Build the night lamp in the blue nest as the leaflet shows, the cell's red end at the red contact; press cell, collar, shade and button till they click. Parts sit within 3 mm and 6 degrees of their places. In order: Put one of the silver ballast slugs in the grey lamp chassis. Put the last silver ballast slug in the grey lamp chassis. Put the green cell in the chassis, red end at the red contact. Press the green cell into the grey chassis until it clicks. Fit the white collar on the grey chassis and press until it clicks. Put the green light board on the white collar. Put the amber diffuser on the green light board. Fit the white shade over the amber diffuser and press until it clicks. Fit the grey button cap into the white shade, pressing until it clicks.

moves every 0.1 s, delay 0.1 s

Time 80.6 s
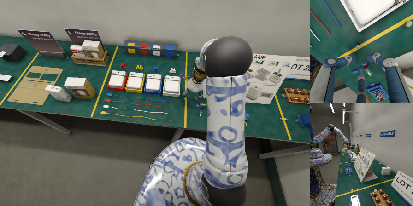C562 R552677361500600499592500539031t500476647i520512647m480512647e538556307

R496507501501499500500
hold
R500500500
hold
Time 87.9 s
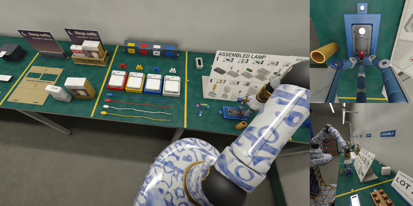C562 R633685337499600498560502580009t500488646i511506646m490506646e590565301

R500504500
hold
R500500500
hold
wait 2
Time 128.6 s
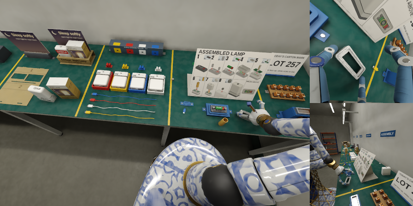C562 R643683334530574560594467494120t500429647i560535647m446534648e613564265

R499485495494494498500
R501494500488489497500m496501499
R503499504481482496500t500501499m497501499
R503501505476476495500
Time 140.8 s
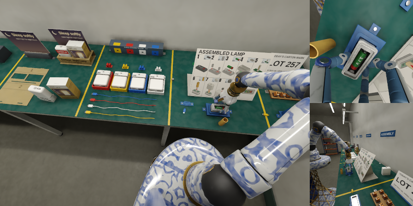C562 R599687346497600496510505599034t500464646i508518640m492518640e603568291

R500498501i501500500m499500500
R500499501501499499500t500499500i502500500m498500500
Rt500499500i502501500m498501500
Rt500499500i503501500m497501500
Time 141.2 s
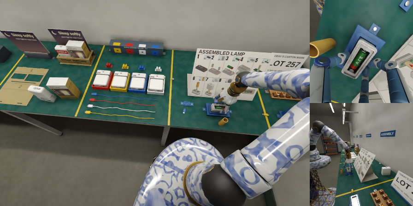C562 R599686346497600496509504600038t500461646i509519640m491519640e602567290

Rt500491500i517506504m482505504
R501499500t500489500i523504505m478504505
R501493500t500492501i522502505m478503505
R500487500t500499501i514500503m486500503
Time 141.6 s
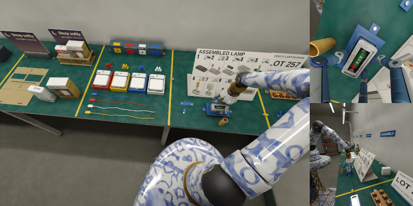C562 R599686346497600497509504600062t500452646i526522645m474522644e602567290

R500484500t500503500i508499501m492500501
R500486500t500505500m496500501
R500492500t500504500
hold
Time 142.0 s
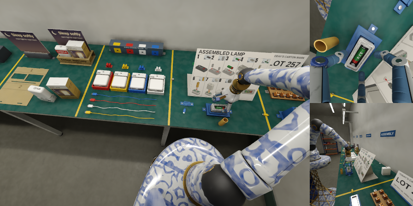C562 R599680346497600497509503600071t500454646i537521646m464522646e601563288

hold
Rm499499500
R500498501500501500500t500503500i498499500m502498500
R500491506502503500500t500508500i493496500m507495500
R500482512504505499500t500512500i490494500m510494500
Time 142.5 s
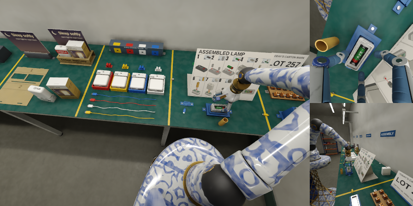C562 R599679346497600497510503599069t500458647i536521646m463521647e601563288

R500470520507509497500t500512500i490494500m510494500
R500459528511514496500t500512500i490494500m511494500
R500453532515519496500t500512500i490494500m511494500
R499451534519522497500t500504499i496498499m504497499e476473486
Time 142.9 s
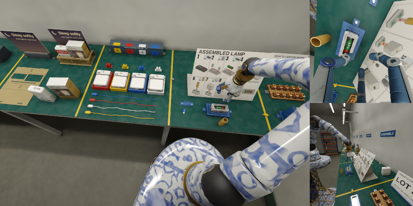C562 R600665356502599510526490596041t500472647i525514646m475514647e595556285

R499450535522525498500t500511496i487492495m514492494e474474486
R500451534523525499500t500502500i498499500m502498500
R500451535524525501500t500506499i494496498m507496498
R500451536525524503500t500511495i487492493m514492493
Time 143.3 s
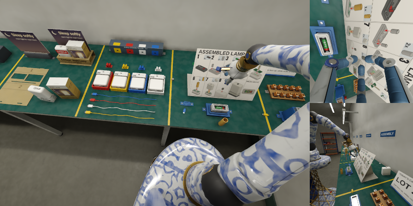C562 R599644372513591538557461573022t500481645i516509645m484509645e584545280

R500453535524521505500t500500501i500500501m501500500
R500454535522518505500t500495502i505503503m494504503
R500459531517514505500
R500465527513509503500
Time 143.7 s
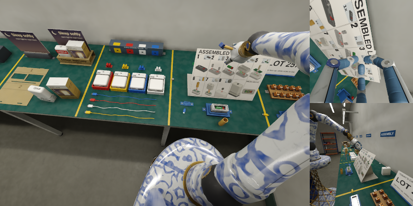C562 R599623388522576561577448537019t500481646i515509645m486508645e572539279

R501476519508505502500
R500484513
R500492506501501500500
hold
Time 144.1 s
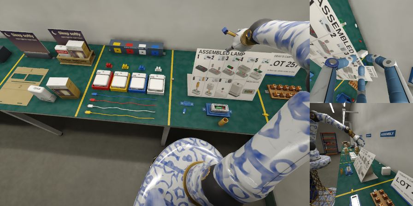C562 R599613395524571566581448527026t500479646i518510646m482511646e569539280

hold
hold
hold
B502496503
B505490509
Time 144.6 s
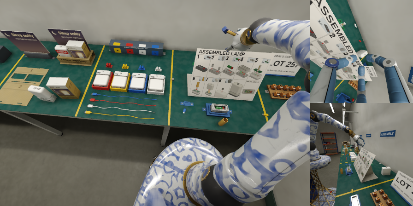C562 R599613395524571566581447527026t500479646i518510646m482511646e569539280

B509482516
B512476523
B515469529
B519462535
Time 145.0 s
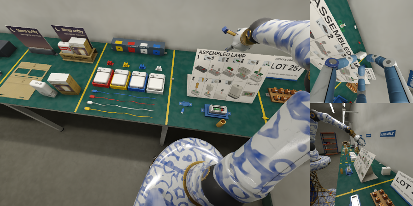C562 R600613395524571566581447527026t500479646i518510646m482511646e568539280

B522457540
B525452545
B528447550
B530444553
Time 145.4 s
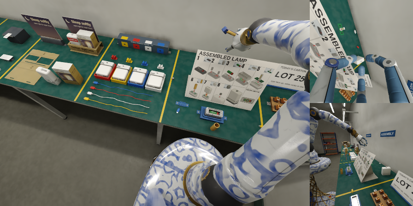C562 R600613395524571566581447527026t500479646i518510646m482511646e567538280

B531441555
B533437558
B534436560
B535436560
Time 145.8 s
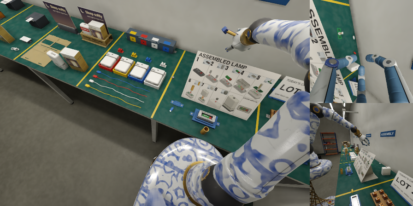C562 R599613395524571566581447527026t500479646i518510646m482511646e566539280

B535436560
B533438558
B533439558
B532441556
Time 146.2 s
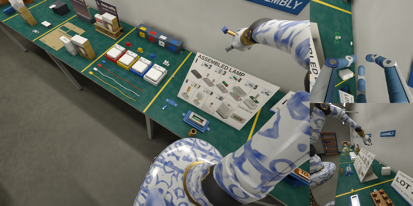C562 R599613395524571566581447527026t500479646i518510646m482511646e567539280

B529445552
B527449548
B525453544
B521459538
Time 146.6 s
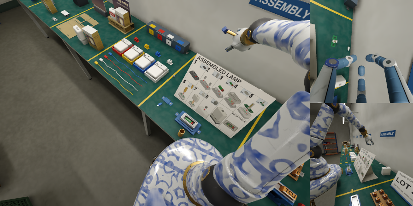C562 R599613395524571566581447527026t500479646i518510646m482511646e567539280

B518464533
B514470527
B511477521
R500500500 B508484515
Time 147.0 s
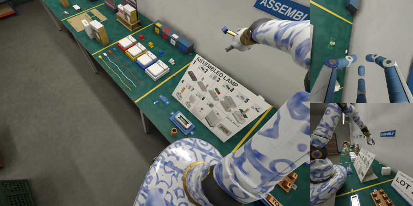C562 R599613395524571566581447527026t500479646i518510646m482511646e568539280

B504492508
hold
hold
hold
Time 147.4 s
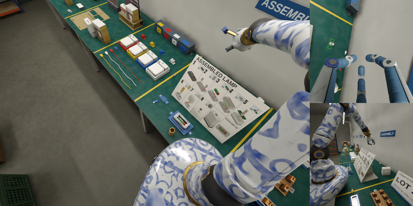C562 R600613395524571566581447527026t500479646i518510646m482511646e569539280

hold
R500510501499500502500
R499522503497499504500
R500538507493498507500
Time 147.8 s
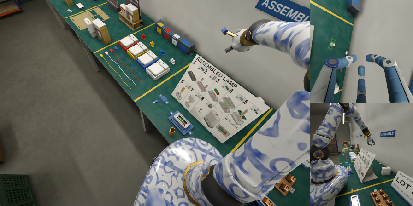C562 R599616396523572566582449527026t500479646i518510646m482511646e570539281

R500550509489497511500
R500559509486496515500
R500561510485496517500
R499562510485496516500
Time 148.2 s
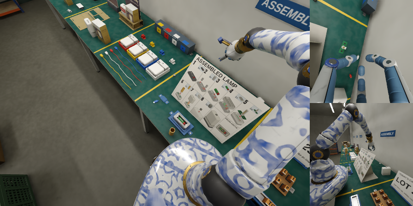C562 R599638399506585552587470538026t500479646i518510646m482511646e582550291

R499560509486496515500
R499554507489497512500e522556525
R499545505493497509500e514547519
R500533502496498505500e507532512
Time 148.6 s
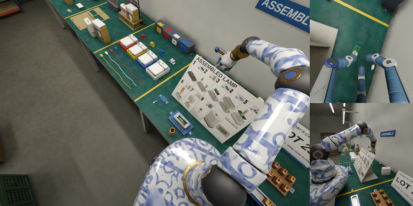C562 R598663402486593535589496546026t500479646i518510646m482511646e594574304

R500520501498500502500
R500509500
hold
R500500500
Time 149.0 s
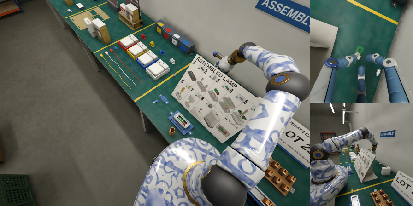C562 R598670403483593532588500547026t500479646i518510646m482511646e596584307

hold
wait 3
R500506500
R500514500501499500500
R500522500
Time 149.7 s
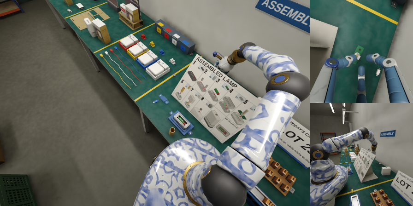C562 R598671403483593533588500547026t500479646i518510646m482511646e596584308

R500526500
R499523500
R500516499
R500508499
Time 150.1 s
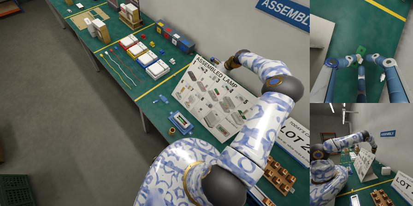C562 R598681403483593533588499548026t500479646i518510646m482511646e597589309

hold
hold
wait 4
Rt500504500i497498500m504498500
hold
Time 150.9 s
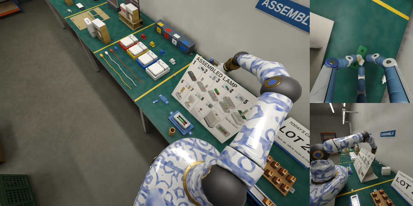C562 R598683403483593533588499548026t500479646i518510646m482511646e597590309

Rt500504500i496498500m504497500
Rt500504500i496498500m504497500
Rt500504500i496498500m504497500
Rt500504500i496498500m504498500
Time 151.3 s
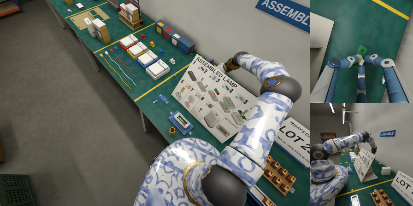C562 R598683403483593533588499548017t500483646i515508646m486508647e597590309

Rt500504500i496498500m504498500
Rt500502500i496498500m502499500
Rt500503498i496498497m505497497
Rt500507496i491495494m510494494
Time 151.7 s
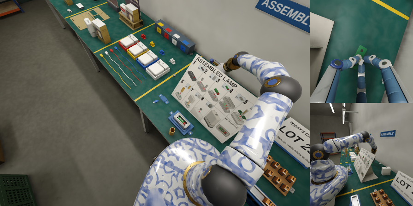C562 R598683403483593533588499548011t500487647i512507647m489507647e597590309

Rt500510494i487492491m514492491
Ri489493493m512492492
Rt500507497i498496499m505494496
Rm504493497
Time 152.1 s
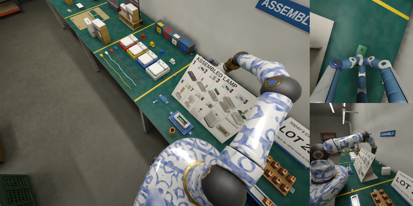C562 R598683403483593533588499548005t500487646i507506644m492506645e597590309

Ri499496499
hold
hold
R500489500
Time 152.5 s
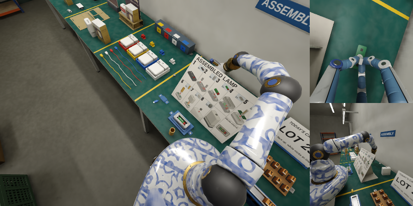C562 R598683403483593533588499548006t500487646i508505645m492506645e597590309

R500475499t500508496m504492496
R498459495
R496447490
R494440486499500500500t500509495i499495498
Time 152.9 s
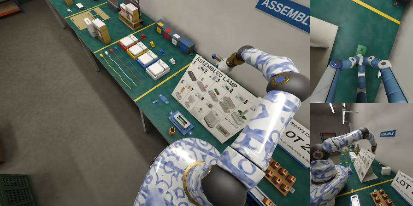C562 R597671401483593534588499548006t500487646i508505644m492505645e596584307

R492437484499500501500t500510495i498494498m506491495e497461478
R492436483t500511494i496494497m507491494
R492437481499500501500i494493496m507493495
R489438480498499501500m506494496
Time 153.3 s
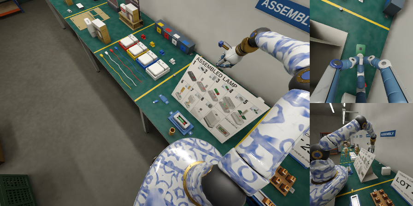C562 R594644394483593533588499547005t500488646i509505645m492502644e594566297

R487440478t500511494
R484442475498500502500i494493496
R481445470
R474455463
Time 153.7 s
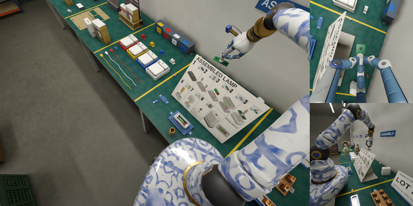C562 R588619384482593532588501547005t500488645i509505645m492502644e588551287

R468470457498499502500e478468460
R465494454e477473461
R466516455i495492496m506495496
R468534459498500502500
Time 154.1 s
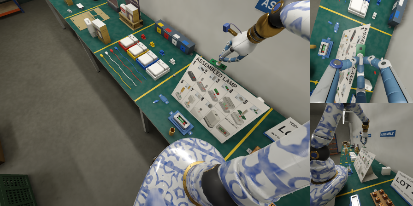C562 R575612366481593531588503548005t500488645i509505645m492502644e578538270

R472545462
R476552466
R479553470499499501500
R481555472
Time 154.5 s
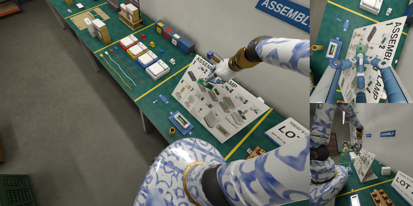C562 R563632351479593529588505547005t500488645i509504645m492503644e570533262

R482554473
R484549476t500512494i495491496m505496497
R487539481499500500500
R491529486
